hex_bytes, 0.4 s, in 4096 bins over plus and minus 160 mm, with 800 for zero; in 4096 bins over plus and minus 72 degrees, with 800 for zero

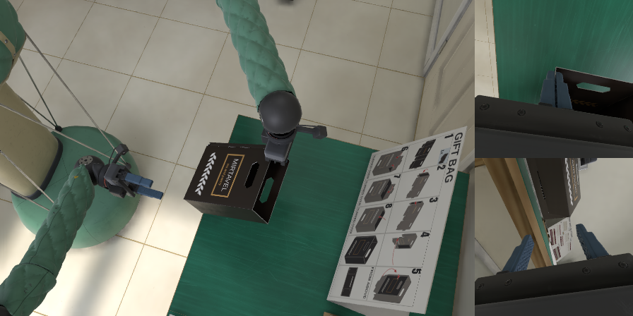R -271 1143 419, 93 -17 -34, -16 -99 6, 70. L 73 1027 458, 9 100 -3, -34 0 -94, 1. Base. Camera 1969, -4 91 41, 100 4 0

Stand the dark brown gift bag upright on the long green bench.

8008008008008008005C57BD80256E806A52801FFD800800800
